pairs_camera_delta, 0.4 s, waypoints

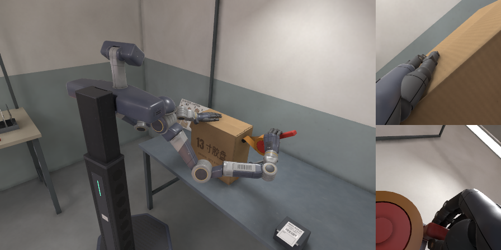R 450 62 1207, 63 -22 74, -29 -96 -3, 17, tips 12 27 124, 20 58 124, 4 60 124, -13 61 122, -28 62 109. L 138 15 1491, 38 70 60, -79 59 -18, 30, tips 56 -104 74, 26 -143 97, 4 -153 102, -18 -145 97, -40 -123 85. Base. Camera 996, 2 -89 -46

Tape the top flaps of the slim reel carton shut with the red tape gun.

R: position x=-4 y=-9 z=+0 rotation rx=+0.3 ry=-0.4 rz=+0.3 grip=-15 thumb thumb_x=+12 thumb_y=+33 thumb_z=-13 index index_x=+0 index_y=-7 index_z=-3 middle middle_x=-1 middle_y=-5 middle_z=-2 ring ring_x=+0 ring_y=-7 ring_z=-3 little little_x=+0 little_y=-3 little_z=-1 | L: position x=-2 y=+13 z=+6 rotation rx=-0.4 ry=-1.2 rz=+1.9 grip=-15 thumb thumb_x=+2 thumb_y=+1 thumb_z=+1 index index_x=-1 index_y=+7 index_z=+6 middle middle_x=+0 middle_y=+5 middle_z=+6 ring ring_x=+0 ring_y=+4 ring_z=+5 little little_x=+1 little_y=+1 little_z=+1 | base forward=+0 left=+0 turn_left=+0.0
